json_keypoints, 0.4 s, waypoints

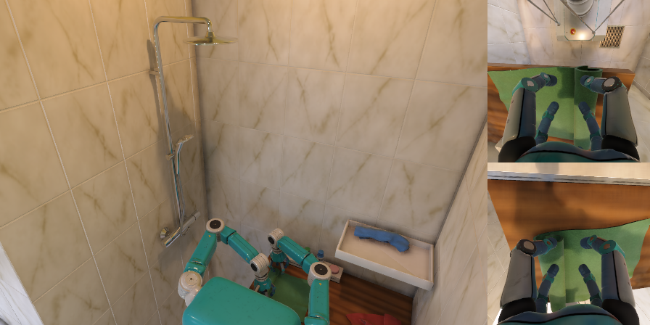R 491 24 58, 1 -15 -99, -70 -70 10, 51, tips 0 -32 123, 32 0 124, 0 32 123, -32 0 123. L 295 21 58, 0 -16 -99, -70 70 -12, 51, tips 0 32 123, 32 0 123, 0 -32 123, -32 0 123. Base. Camera -615 -357 1357, 77 42 -49, 47 -88 0
{"right": {"points": [489.7, 41.7, 176.6, 515.8, 49.2, 54.4, 465.8, -1.0, 61.3], "thumb": [0.0, -32.1, 123.5], "index": [31.9, 0.0, 123.5], "middle": [0.0, 32.5, 123.1], "ring": [-32.1, 0.0, 123.1]}, "left": {"points": [294.5, 40.6, 176.1, 269.8, 46.0, 53.6, 319.3, -3.7, 61.8], "thumb": [0.0, 31.8, 122.8], "index": [31.9, 0.0, 123.3], "middle": [0.0, -32.2, 123.0], "ring": [-32.1, 0.0, 122.9]}, "base": [0.0, 0.0, 0.000]}

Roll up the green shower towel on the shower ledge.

{"right": {"points": [488.3, 56.2, 172.5, 510.6, 61.2, 51.0, 468.7, 19.1, 56.2], "thumb": [0.0, -25.3, 121.4], "index": [22.7, 0.0, 120.9], "middle": [0.0, 24.2, 120.6], "ring": [-23.9, 0.0, 120.7]}, "left": {"points": [293.8, 53.9, 171.8, 272.7, 58.0, 49.8, 315.9, 14.6, 56.4], "thumb": [0.0, 26.9, 121.7], "index": [23.7, 0.0, 121.6], "middle": [0.0, -24.4, 121.4], "ring": [-24.4, 0.0, 121.3]}}
